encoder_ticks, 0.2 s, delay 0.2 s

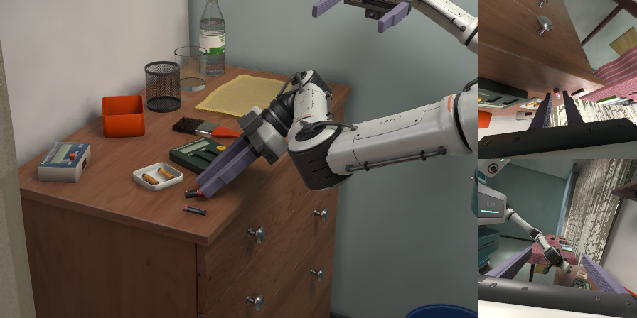R joints 32 45 -2 86 -50 91 -66, 468 -225 278, 5 100 -7, 100 -4 6, 128. L joints 63 2 -81 70 14 -104 104, 607 100 23, 56 52 -65, -68 73 0, 28. Torso joints 325. Camera -57 1214 728, 42 -79 -45, -88 -47 0
2410,2560,2023,3021,1481,3083,1292,128,2760,2072,1131,2849,2205,869,3235,28,325

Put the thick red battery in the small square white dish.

2410,2560,2023,3021,1481,3083,1292,128,2757,2071,1130,2843,2201,876,3237,8,325
